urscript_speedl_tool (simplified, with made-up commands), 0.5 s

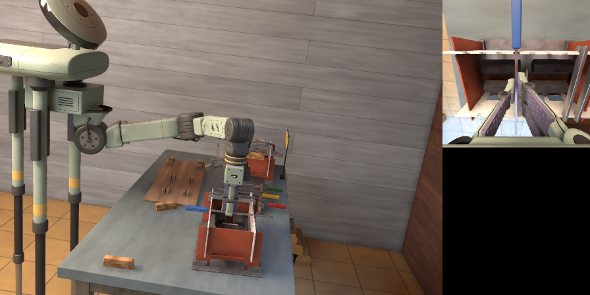R 82 520 1225, 0 100 0, 3 0 100, 4. Base. Camera 659, 3 26 96, 99 -11 0

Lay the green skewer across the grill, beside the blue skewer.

speedl(in_tool([-0.001, 0.002, -0.004, 0.00, 0.00, 0.00]), a=5)
rq_move(215)
set_base([0.000, 0.000, 0.000])
